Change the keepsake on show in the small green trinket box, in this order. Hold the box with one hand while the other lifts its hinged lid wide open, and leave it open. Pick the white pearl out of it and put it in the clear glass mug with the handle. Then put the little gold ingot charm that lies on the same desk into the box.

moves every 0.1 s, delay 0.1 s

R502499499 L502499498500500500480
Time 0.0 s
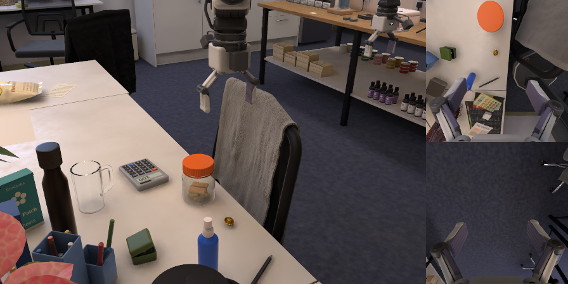C527 R644593595500600500411500455096e673490539 L507582449500600500589500545096e514501375

L500500497500499500500
L498502496500497500500
L494507494499494500500
L491512492499492501500
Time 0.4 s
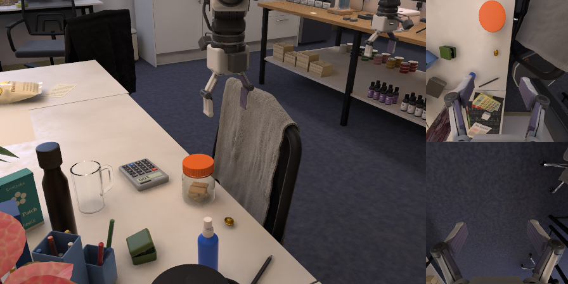C527 R644593595500600500411500455096e673490539 L506583449500600500588500547076e514502375

R501500500 L487516490499489501500
L483521487498485501500
R501499499 L480523485498482501500
L480524485498482501500
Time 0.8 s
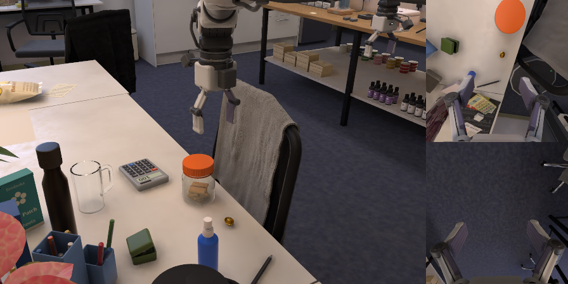C527 R644593595500600500411500455096e673490539 L499592445500600497578502563076e513505375

L480524484499482502500
L480522484499481502500
L481522483499481502500
L481521483499482503500
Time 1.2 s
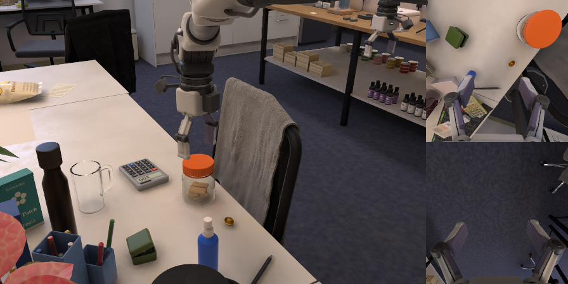C527 R644593595500600500411500455096e673490539 L489603439500600495557504582076e512506378

L482520483500482503500
L483519483500481503500
L483519482500481503500
L483518483501482503500
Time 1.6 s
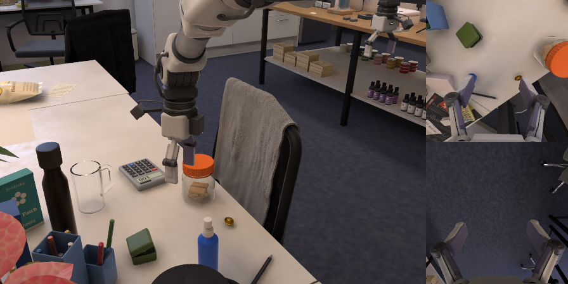C527 R644593595500600500411500455096e673490539 L480613432498600495532506594076e511507381

L484517483501482503500
L485517483501482503500
L485517483501482503500
L486517484502482503500
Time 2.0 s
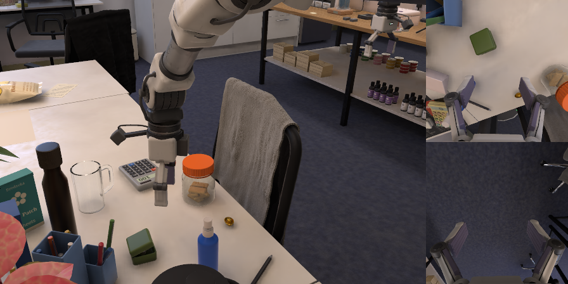C527 R644593595500600500411500455096e673490539 L472621426496600495506505600076e510509385

L486517485502482504500
L488518486502482503500
L490516489502484502500
L493513492501487502500
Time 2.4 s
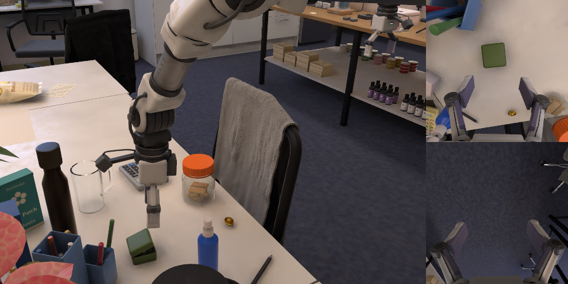C527 R644593595500600500411500455096e673490539 L466630420494600497479502598076e508511392

L496509494501491502500
L498505496501494502500
L500502497
hold
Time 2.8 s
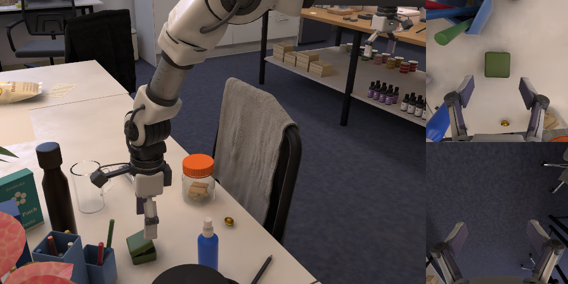C527 R644593595500600500411500455096e673490539 L463634418492600497467500594076e508514398

hold
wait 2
R501500499500500500480 L502501499
R500500497499501501500 L502506499
R498500496497502501500 L501512499
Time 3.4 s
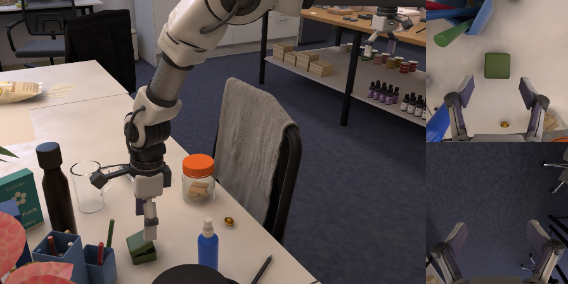C527 R644593595500600500411500455096e673490539 L463635418492600497467500594076e507515399

R497500495496502501500 L500517500500499500500
R495501494496502501500 L500521500
R494502492495503501500 L500522499
R493502489493504501500 L500518499
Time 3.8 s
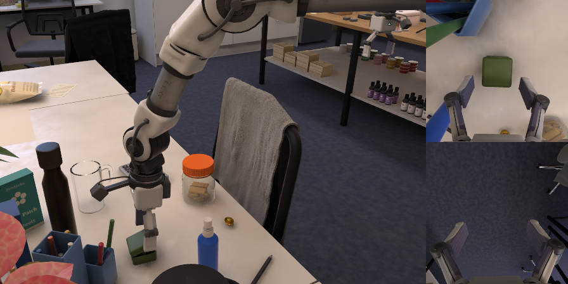C527 R642594594499600495409497458093e672492539 L463642418492600497466500594076e507521408

R491502488492505502500 L500514499
R490502487491506502500 L501508499
R490502486491506502500 L501503500500500500464
R489503486491506503500
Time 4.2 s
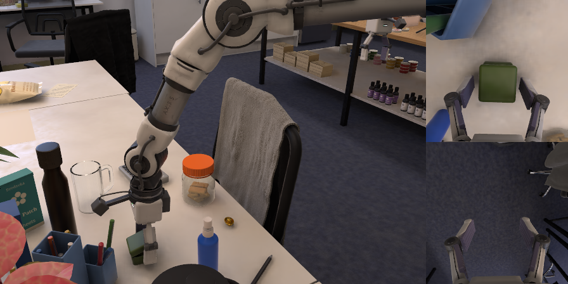C527 R638595589496599484407491465076e670496540 L462650417492600497466500594076e508528414

R488503486490507503500 L502498499
R488503486490507502500
R489503486490506502500
R489503485490506503500
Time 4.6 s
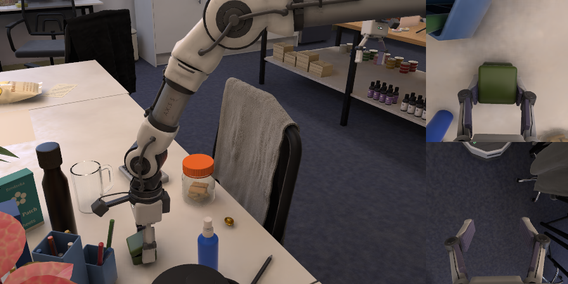C527 R632596584491595472404484476076e669501540 L462650417492600497466500594051e508528414

R489502485490506503500
R489502485490506502500 L502495500
R488503486490506502500 L502491501500501501500
R489503486490506503500 L503486503500503501500
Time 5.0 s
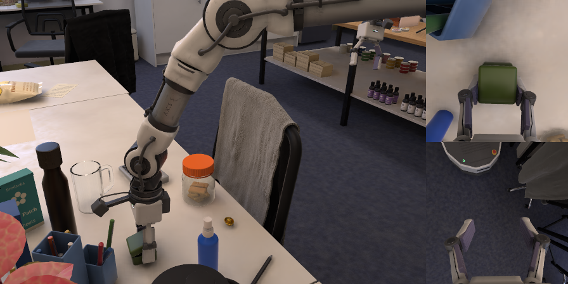C527 R626598578485590459403478488076e667507541 L462650418492600497466500594051e508528414

R489502486490507503500 L504481504500504500500
R489502486490507502500 L505475507500505500500
R489502486491506502500 L507471510500505500500
R489503485490506503500 L510467516499507500500
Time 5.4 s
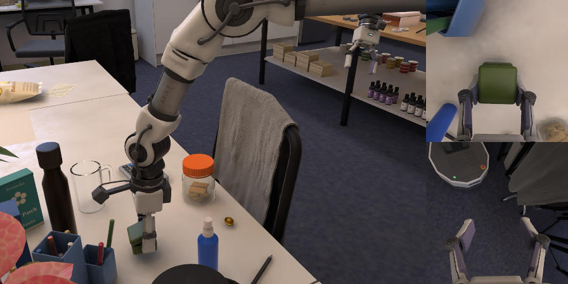C527 R620599573478583448403474500076e666513541 L463643420491600498471500596051e507521409

R489502486490507503500 L513465520499508500500
R489503486490506502500 L517463525500509499500
R489502486491506502500 L521462529500510499500
R489503485490507503500 L524462532500511500500
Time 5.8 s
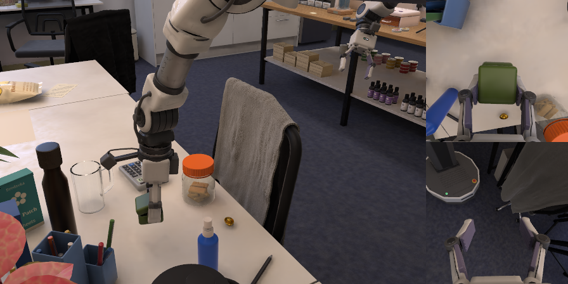C527 R615600567470574440405472513076e666519541 L467629428491600498482500598051e508510401

R489502486490507503500 L526463533500511500500
R489503486491506502500 L528465535500511499500
R489502486491506502500 L529466536500511499500
R489503486490506502500 L531468536500511499500
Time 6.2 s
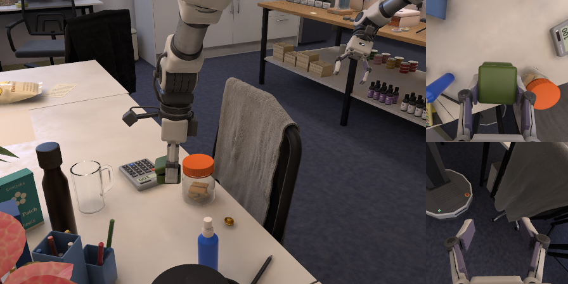C527 R609602561462564433408471526076e665525540 L477614443490600500497500600051e509500398

R489502487490507503500 L533468536500511499500
R490502487490507503500 L534470536500512499500
R490502486490507502500 L536471536500512499500
R489502486490506502500 L537472536500511499500
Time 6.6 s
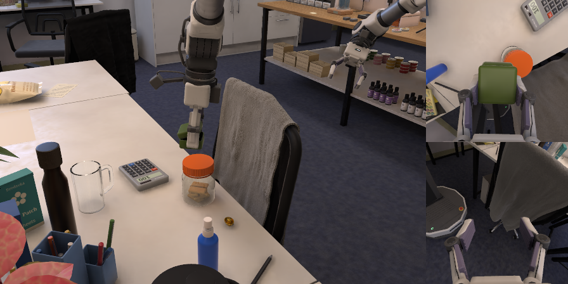C527 R603603556453552429412473538076e664530539 L490601458490600501513500599051e513488407

R488502486490506503500 L538473536500511499500
R489502486491506503500 L539476535500511499500
R489501486491507502500 L540478534500511499500
R489501486490507502500 L541479534501512499500
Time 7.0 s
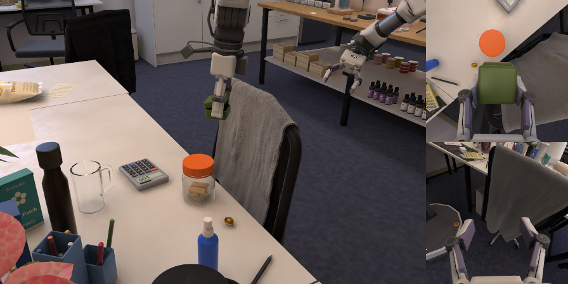C527 R598605551445540427416476550076e662535538 L505590473490600502529501596051e522473424

R490502487490506502500 L542481534501512499500
R489502487490506502500 L544485534501511499500
R489501487491507502500 L545488535500511498500
R489501487491507502500 L545492534500511498500
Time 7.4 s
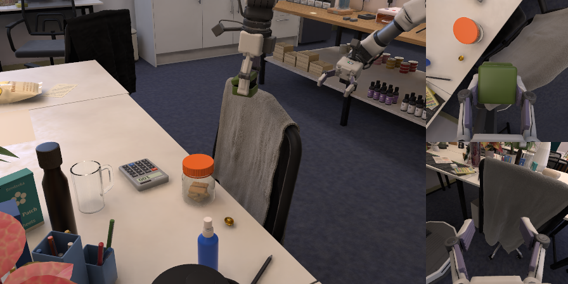C527 R592606546437528427422482560076e661540536 L523582488491599504544501590051e539462444

R489500487491506503500 L545497533501512499500
R489501486490506503500 L546504533501512499500
R489501487490506502500 L545510532501511499500
R489500488491506502500 L542517531501511498500
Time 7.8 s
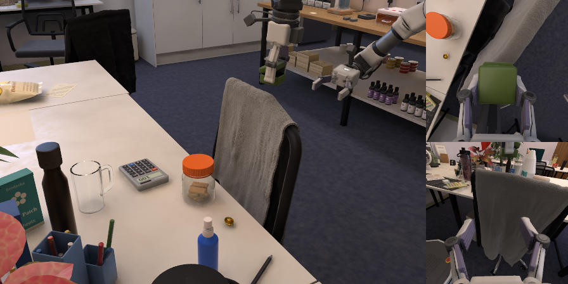C527 R586607541430515430429489569076e659543533 L541581502491600504558502581051e562458463

R491500489493506502500 L538522528501511498500
R495500493496504501500 L524516518501508499500
L510506507
hold
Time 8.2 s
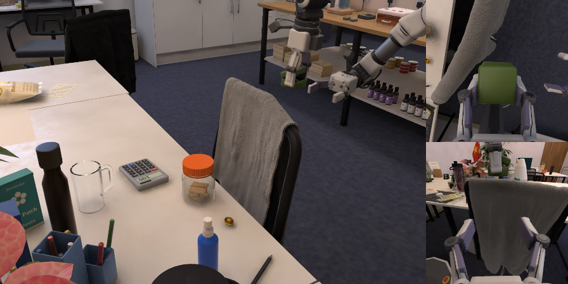C527 R582607538425506435434494575076e657545531 L556588512492600505568501573051e579464476

hold
hold
hold
R502498499
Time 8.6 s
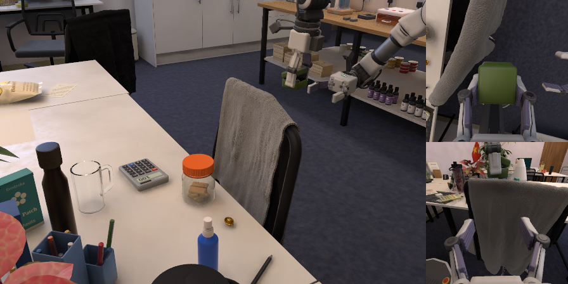C527 R582607537425507435434494575076e657545531 L556588513493600506569500572051e579464476

R503497498 L503499499
hold
hold
hold
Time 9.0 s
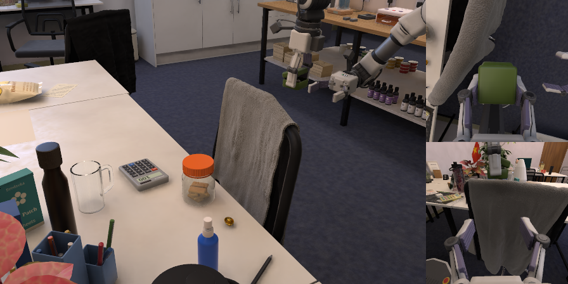C527 R582607537425507435434494575076e657544531 L557588513493600506569501572051e580464476

hold
R498499496497501500500 L511514510500504499500
R495499493495503501500 L521529521500508499500
R494500493495503501500 L523532523500509500500
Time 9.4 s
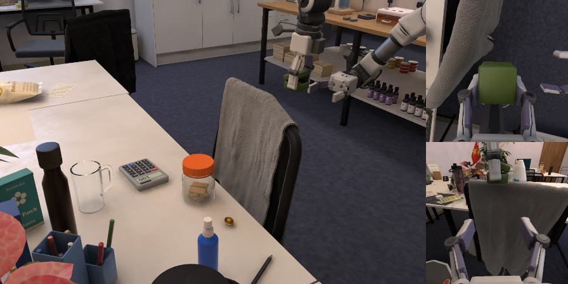C527 R581607536424505435435496576076e657545531 L559592515494600505572500570051e581466478

R496499495496503501500 L519525518501507500500
R498498496497502501500 L513517511501505500500
R499498496 L508510506501504500500
L504505502
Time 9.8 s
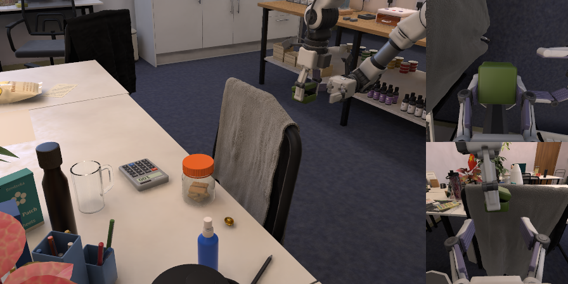C527 R579607535422500438438500578076e656546530 L566602523494600506578501563051e588477486

R500499498
hold
hold
hold
hold
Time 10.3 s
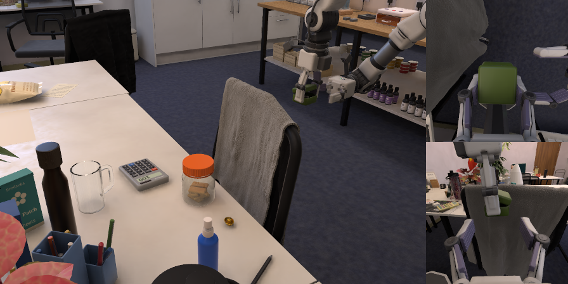C527 R579607535422500438438500578076e656547529 L567603523495600507579500562051e588478487

L500498499
L500498498
hold
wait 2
R498499495
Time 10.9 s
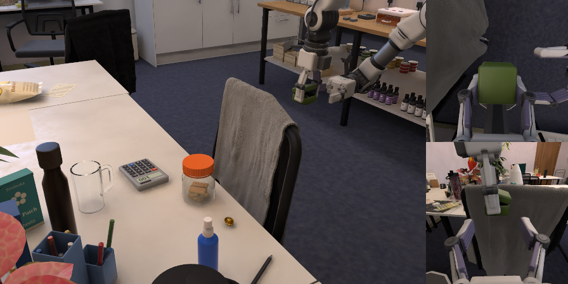C527 R579607535422500438438500578076e656547529 L566603523495600507579500562051e588478487

R493498491
R485498485
R480498481
R480498480499501500500
